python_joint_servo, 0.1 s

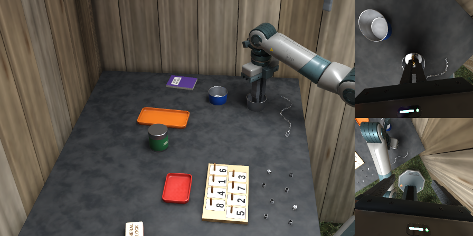R joints 142 -8 -141 120 -37 30 -111, 442 15 1203, 0 0 -100, 0 -100 0, 128. L joints 21 -10 7 86 -12 -106 166, 584 197 840, 0 0 -100, -14 -99 0, 10. Torso joints 909. Camera -200 1290 1766, 59 -54 -60, -69 -72 -4
right.servo_j([2.478, -0.145, -2.463, 2.087, -0.638, 0.528, -1.940])
right.gripper.move(0.128)
left.servo_j([0.362, -0.180, 0.124, 1.505, -0.217, -1.843, 2.889])
left.gripper.move(0.010)
torso.move(0.909)

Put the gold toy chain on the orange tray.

left.servo_j([0.358, -0.180, 0.119, 1.509, -0.222, -1.840, 2.891])
left.gripper.move(0.007)
